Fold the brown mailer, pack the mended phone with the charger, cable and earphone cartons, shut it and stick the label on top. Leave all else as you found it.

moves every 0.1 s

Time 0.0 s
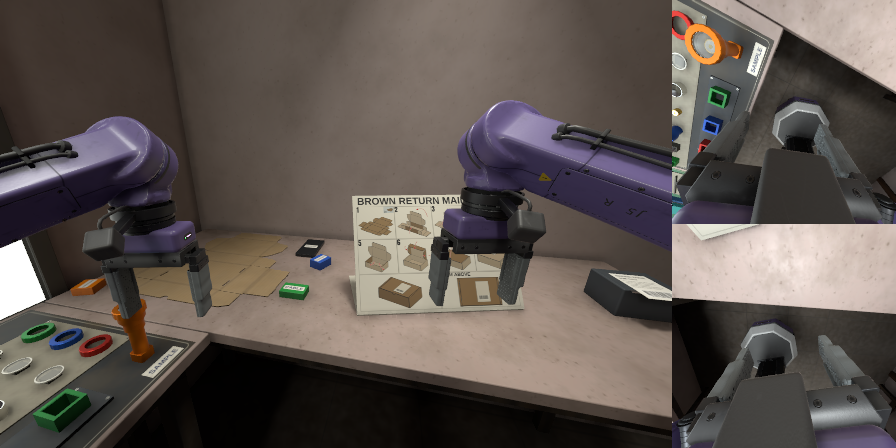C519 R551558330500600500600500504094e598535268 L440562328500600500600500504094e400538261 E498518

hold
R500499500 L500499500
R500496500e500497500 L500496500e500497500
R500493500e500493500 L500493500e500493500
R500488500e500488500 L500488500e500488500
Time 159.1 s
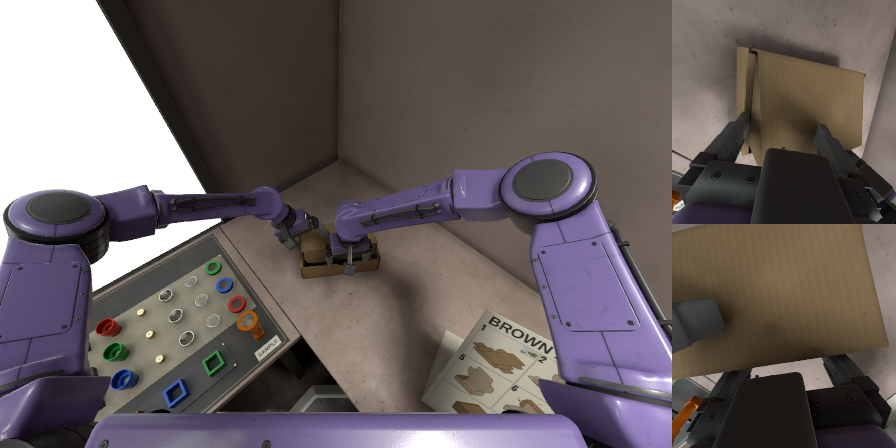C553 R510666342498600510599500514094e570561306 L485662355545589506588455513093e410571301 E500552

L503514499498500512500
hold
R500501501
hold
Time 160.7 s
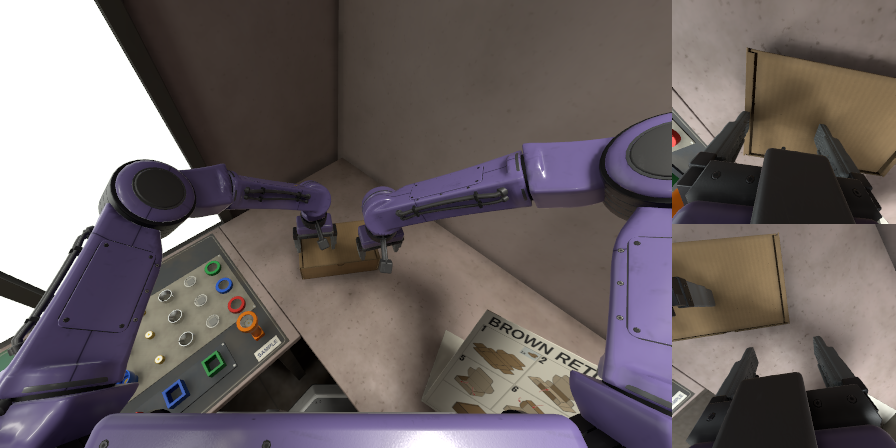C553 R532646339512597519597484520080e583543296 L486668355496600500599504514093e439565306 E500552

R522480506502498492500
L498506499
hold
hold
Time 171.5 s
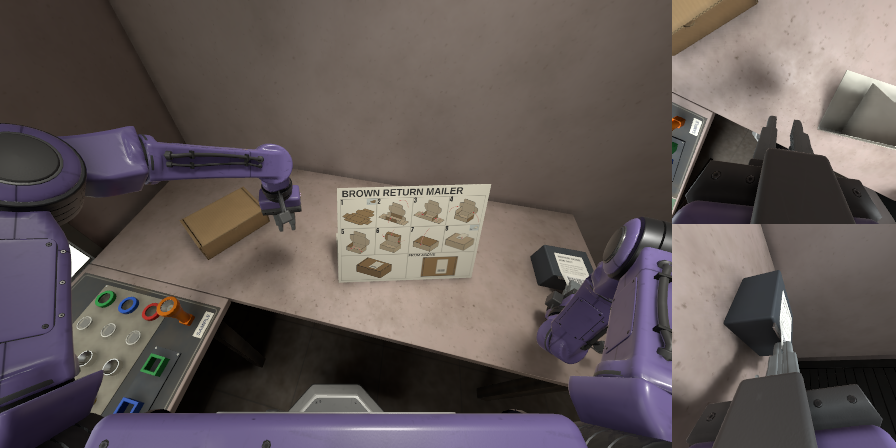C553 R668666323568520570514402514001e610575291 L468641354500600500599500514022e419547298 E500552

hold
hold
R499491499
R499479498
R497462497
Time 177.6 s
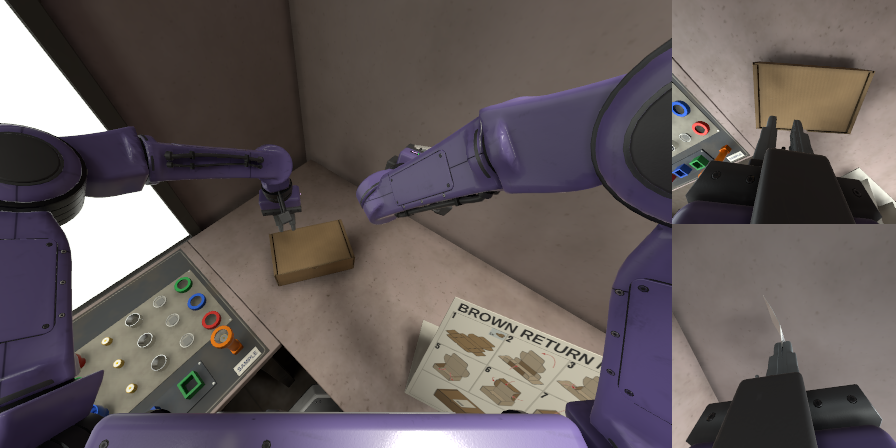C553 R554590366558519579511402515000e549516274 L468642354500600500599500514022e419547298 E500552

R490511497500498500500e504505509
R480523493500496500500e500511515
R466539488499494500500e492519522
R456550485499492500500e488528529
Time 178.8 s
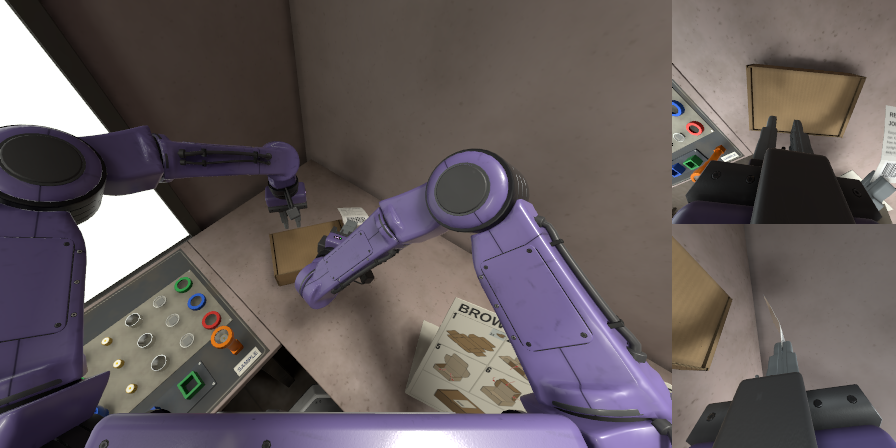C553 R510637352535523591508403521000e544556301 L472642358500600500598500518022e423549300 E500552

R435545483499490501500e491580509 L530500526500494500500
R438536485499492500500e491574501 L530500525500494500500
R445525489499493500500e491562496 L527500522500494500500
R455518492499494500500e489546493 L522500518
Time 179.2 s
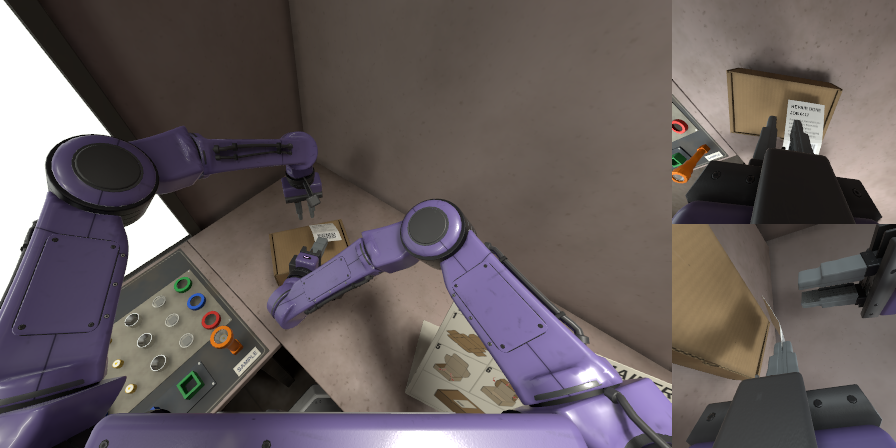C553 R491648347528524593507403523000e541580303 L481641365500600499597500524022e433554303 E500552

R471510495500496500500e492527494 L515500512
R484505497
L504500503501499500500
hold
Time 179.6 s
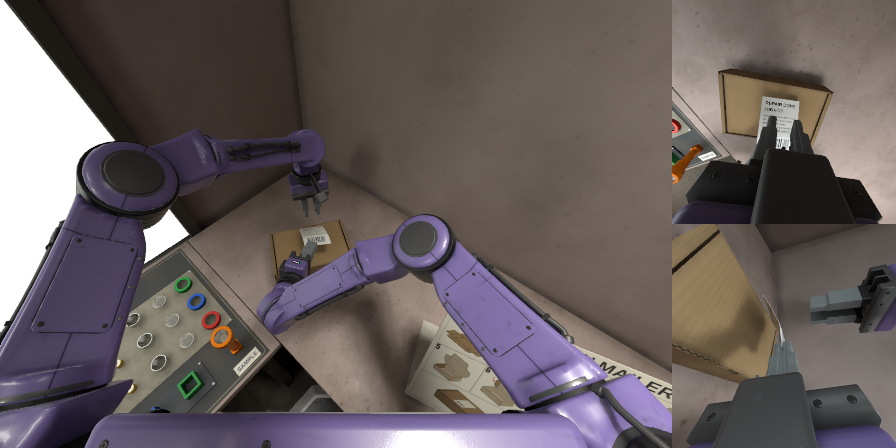C553 R485650346525524594506403523000e538587302 L484642368500600500597500526022e438557304 E500552

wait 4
R501500500
hold
hold
R500509500e501512498 L500509500
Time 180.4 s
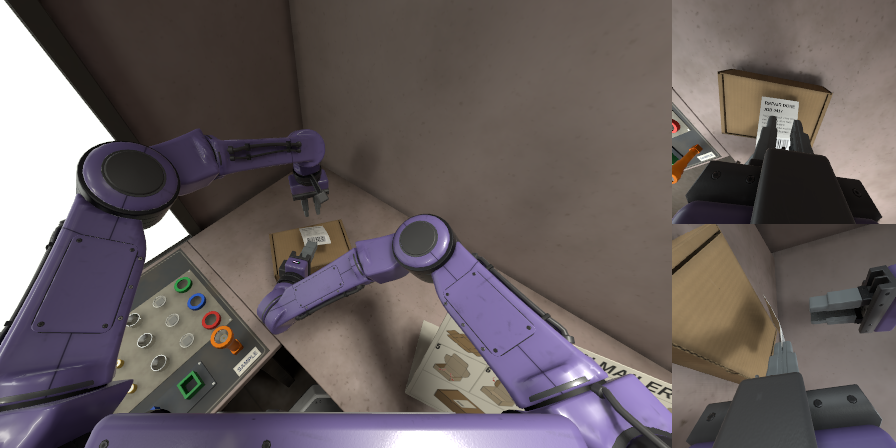C553 R485650346525524594506403523000e538587302 L484642368500600500597500526022e438557304 E500552

R500519500e502522496 L500520500
R500527499e500528494 L500534499
R500530499e499530492 L500543499
R500527499500500500500e499526492 L500546499500501500500
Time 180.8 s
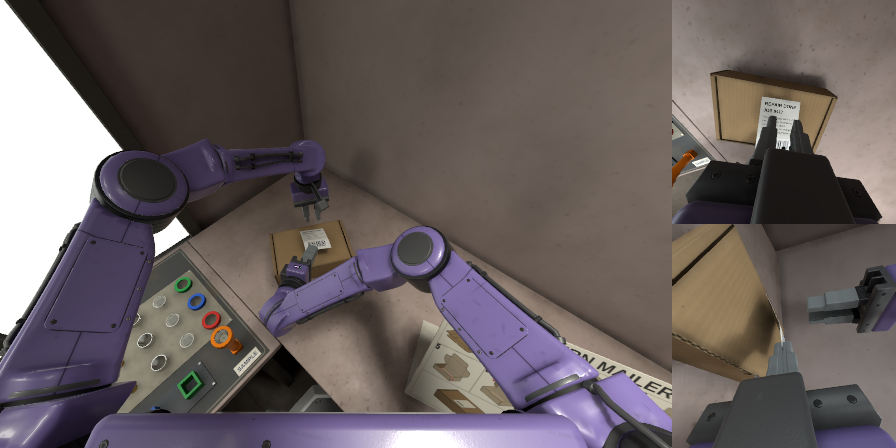C553 R485657346525524594506403523000e539594300 L484650368500600500597500526022e439561306 E500552

R500521499e500522493 L499545500
R500513499 L499541500
R500507500 L500536500
R500503500 L501528499
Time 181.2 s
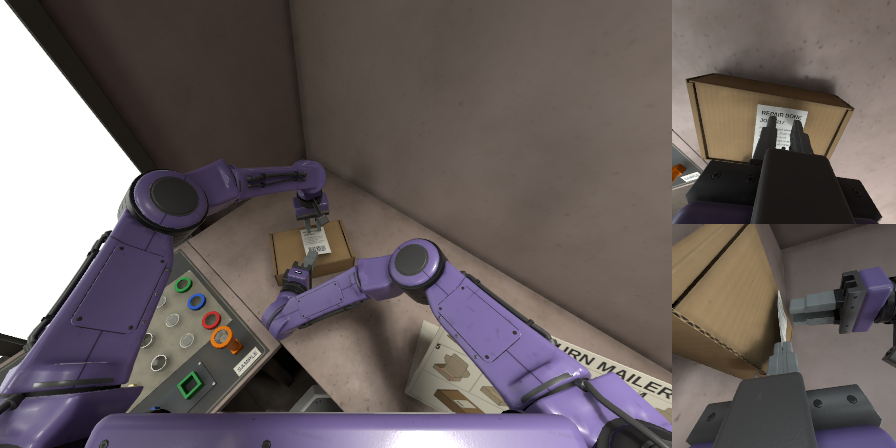C553 R485663346525524594506403523000e539600298 L484664368500600500597500525022e442570307 E500552

L501521499
L500513499
R500500499500500500514
hold
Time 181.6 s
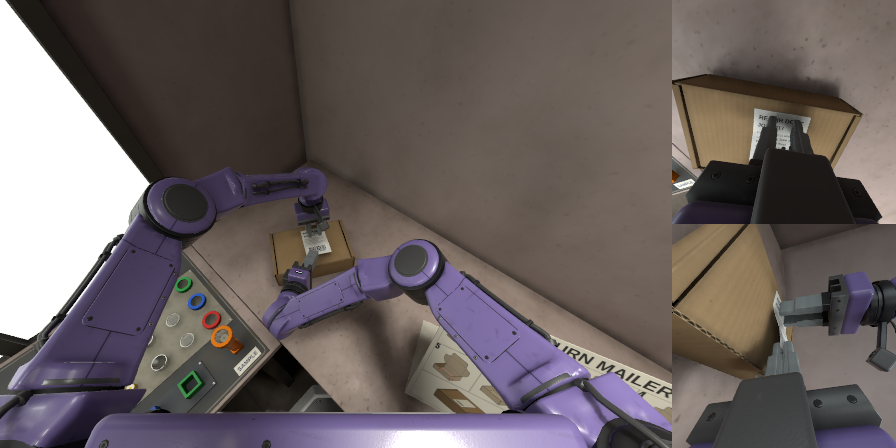C553 R485663346525524594506403523014e539600299 L484668368499600501597500525022e443573307 E500552

hold
hold
R500500500
R498495488
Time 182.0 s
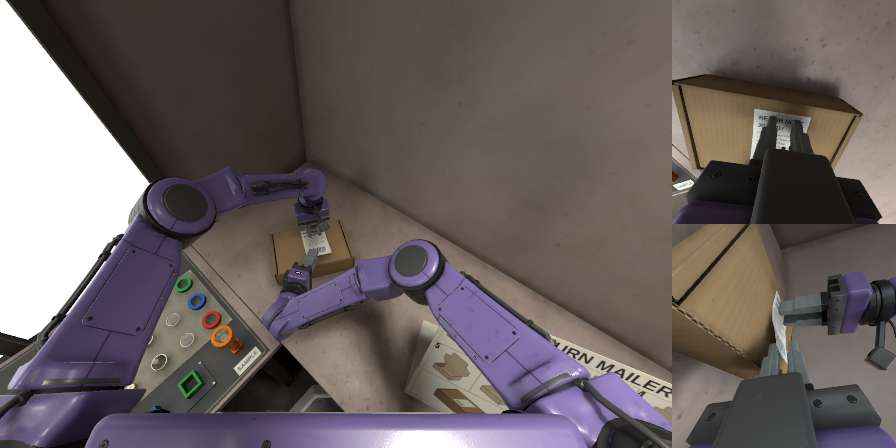C553 R485663346525524594506403523014e539600299 L484668368500600501597500525022e443573308 E500552

R499489476499500500500
R512483473496498501500e524494510
R529478480493496501503e543482518 L500504500
R544475490491494502500e558471522 L500497499
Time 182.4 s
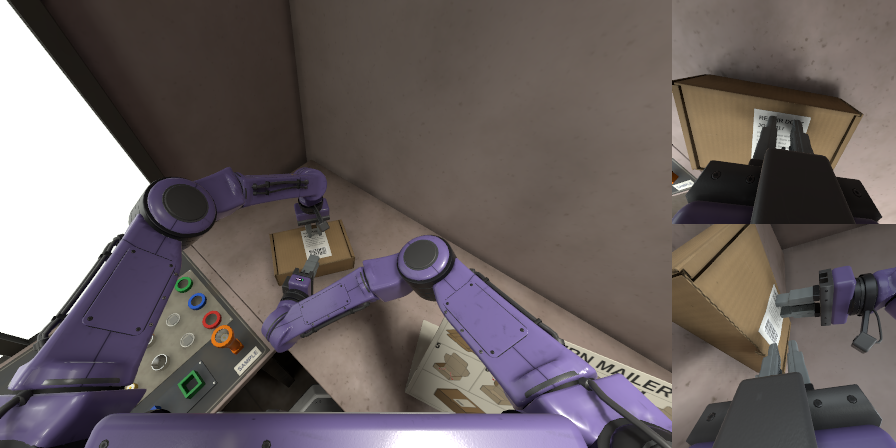C553 R488659339523527593506404527014e545598301 L484668368500600501597500525022e443573308 E500552

R553475497489493502507e565459521 L501489496
R557475500489493502500e566455515 L504489486
R558474500489493502504e567450508 L506492477
R557475499490493502500e567450501 L505504477
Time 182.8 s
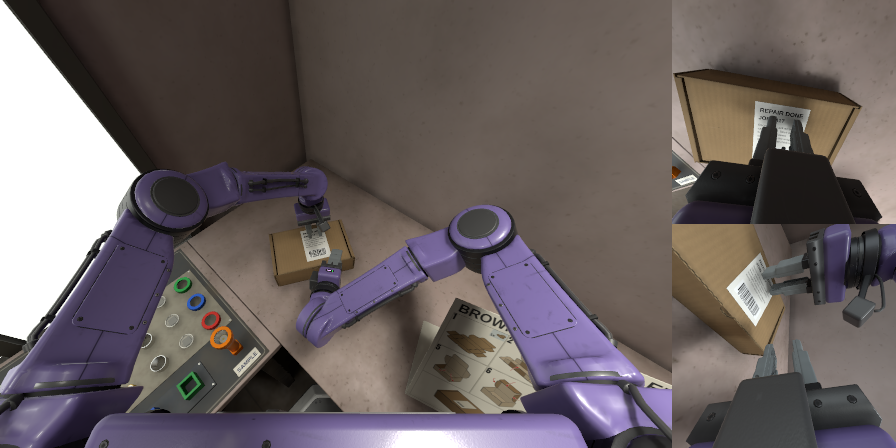C553 R505651337515539591506408538025e565585306 L485665364500600500597500525022e441568306 E500552

R554476500490493501503e565453493 L503513485
R547480501491494501500 L501514494
R539483501492495501500 L500509499
R526488500 L500497498
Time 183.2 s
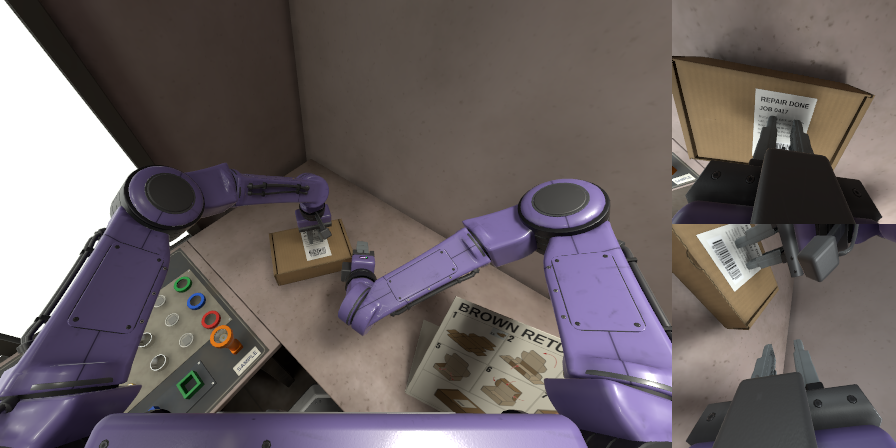C553 R520643338508548588504412547028e584570304 L486667361500600501597500525022e440567307 E500552

L501489495
L504489485
R502499501499500500500 L506493478
L505505478
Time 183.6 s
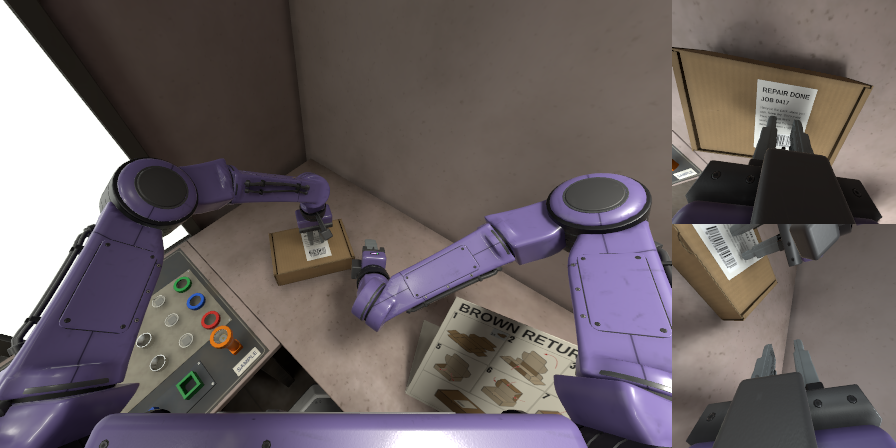C553 R524642337507550586504413550028e588567302 L487665357500600500597500525022e440563306 E500552

L503513486
R500500500 L502514494e499509502
Le499508502
L500497498
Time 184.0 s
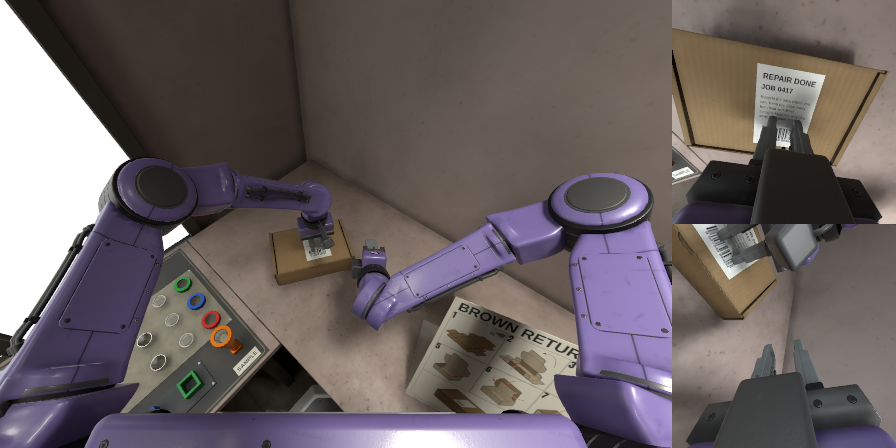C553 R524642338507550586504413550028e588567302 L488668355500600501597500525022e440564306 E500552

L501489495
L504489485
L506493478
L505505478
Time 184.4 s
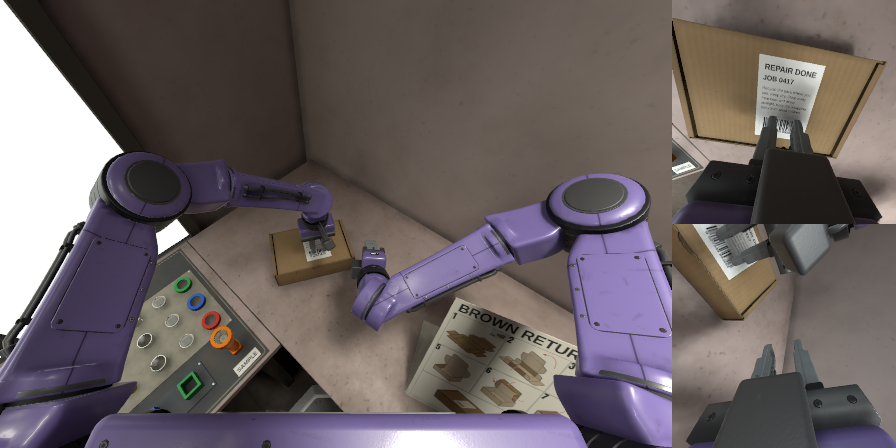C553 R524642337507550586504414550028e588567302 L489666351500600500597500525022e439560305 E500552

L503513486
L501514494
hold
L501506500
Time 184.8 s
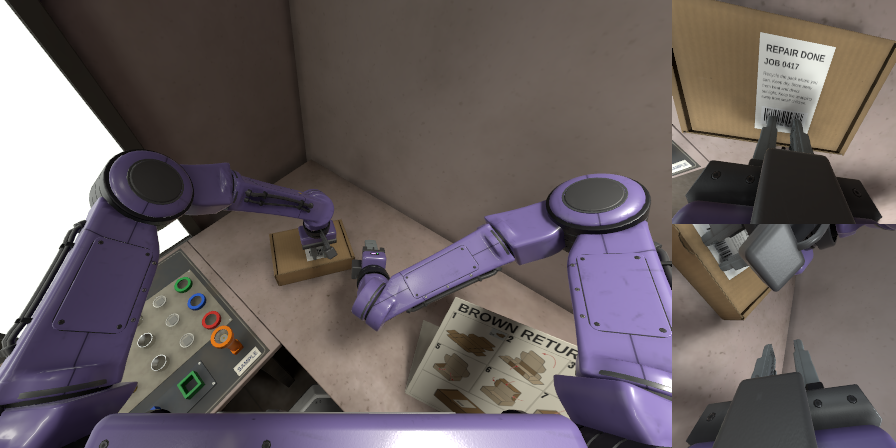C553 R524642338507550586504413550028e588567302 L489668348500600501597500525022e440560306 E500552

hold
hold
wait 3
R500502502
hold
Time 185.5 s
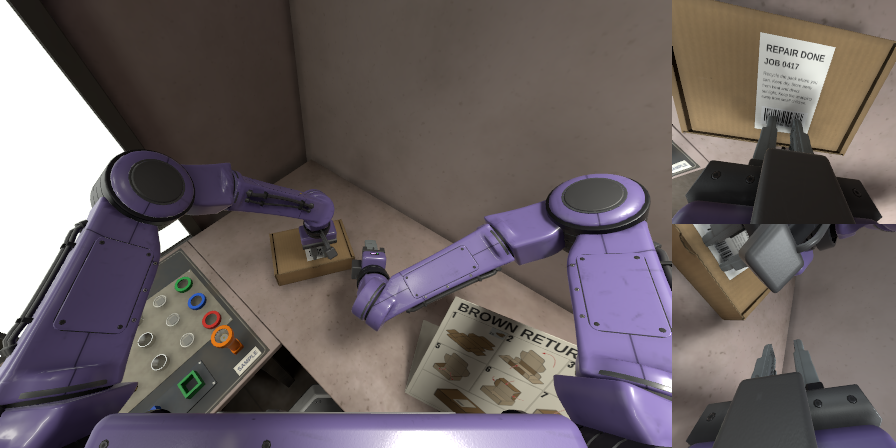C553 R524642338507550586504413550028e588567303 L489668348499600501597500525022e441560306 E500552

hold
R501501502
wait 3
L500493499
L497480499e488488497
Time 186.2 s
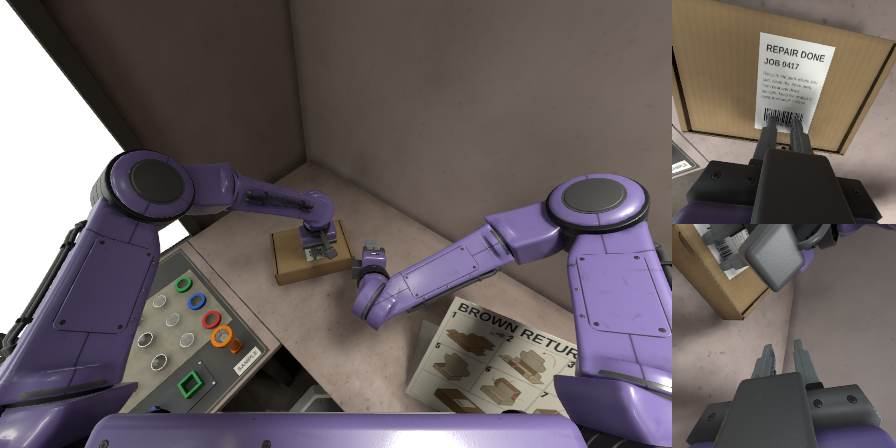C553 R524643338507550586504413550028e588567303 L489668348499600501597500525022e441560306 E500552

R500500501 L485465495
L470454491499500499507
L452454484
L440459481500500500511e445462474
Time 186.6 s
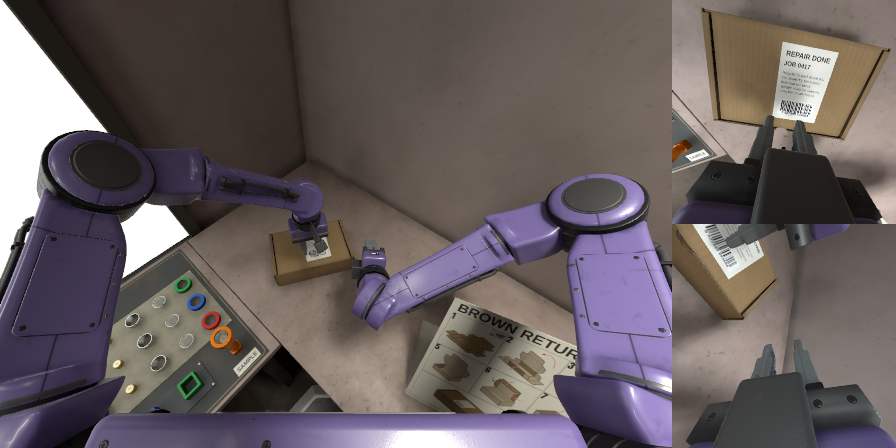C553 R524643338507550586504414550028e588567302 L482657345500600500597500525029e431550302 E500552

L433464479e441467469
L432468479499500500509
L436470479499500500500
L442473481499500500512
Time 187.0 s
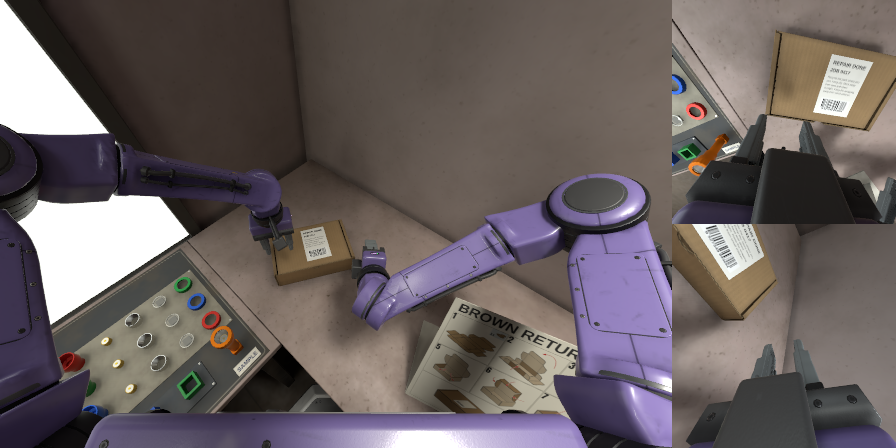C553 R524643338507550586504414550028e588567302 L461645339500600501597499525048e413540292 E500552

L451478483e459488468
L461482487e467493473
L474489491
hold
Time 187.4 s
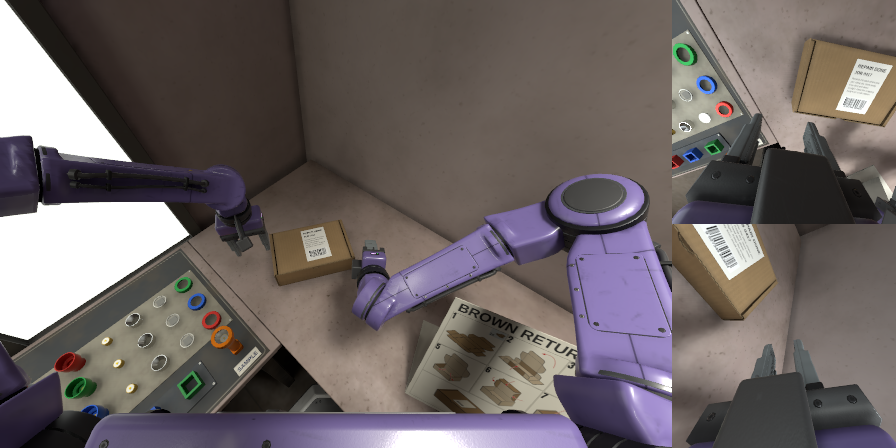C553 R524643338507550586504414550028e588567302 L448639335501600500597499525060e402538283 E500552

L494498498
hold
hold
hold
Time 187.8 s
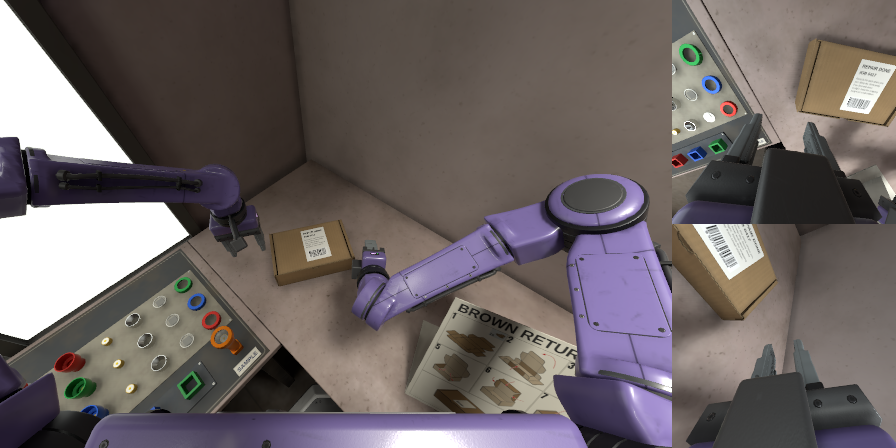C553 R524643338507550586504414550028e588567302 L446639334500600500597500525060e400537281 E500552

hold
hold
hold
hold
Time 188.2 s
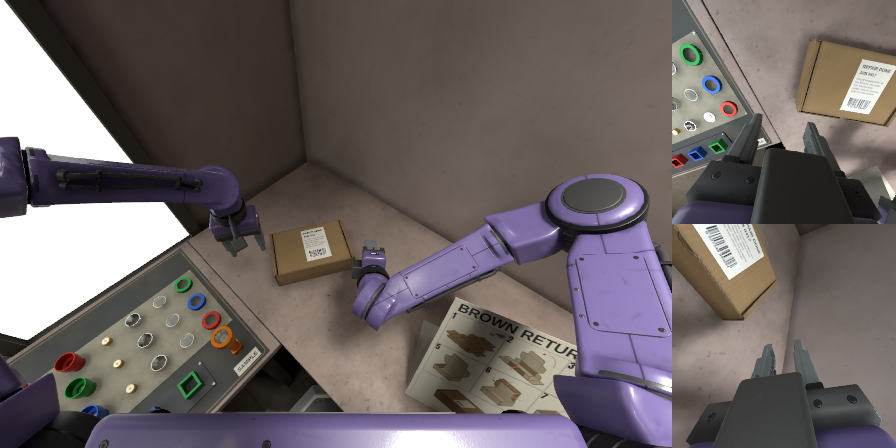C553 R524643338507550586504414550028e588567302 L446639334500600500597500525060e400537281 E500552

hold
hold
hold
hold
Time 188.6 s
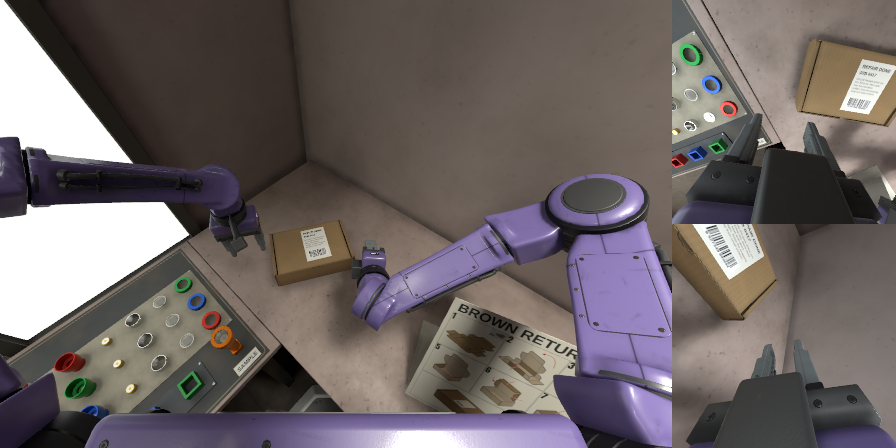C553 R524643338507550586504414550028e588567302 L446639334500600500597500525060e400537281 E500552

done
